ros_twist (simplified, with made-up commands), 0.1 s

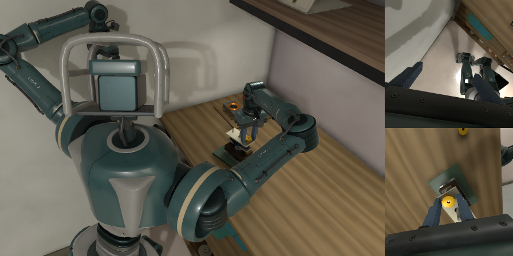R 528 -81 140, 0 0 -100, -86 51 0, 34. L 282 389 373, 0 0 -100, 0 -100 0, 110. Base. Camera -349 -486 930, 62 48 -62, 61 -79 1

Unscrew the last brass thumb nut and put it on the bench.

right_twist: {linear: {x: 0.000, y: 0.000, z: 0.000}, angular: {x: 0.03, y: -0.03, z: -2.07}}
right_gripper: {position: 0.034}
left_twist: {linear: {x: 0.000, y: 0.000, z: 0.000}, angular: {x: 0.00, y: 0.00, z: 0.00}}
left_gripper: {position: 0.110}
cmd_vel: {linear: {x: 0.000, y: 0.000}, angular: {z: 0.00}}
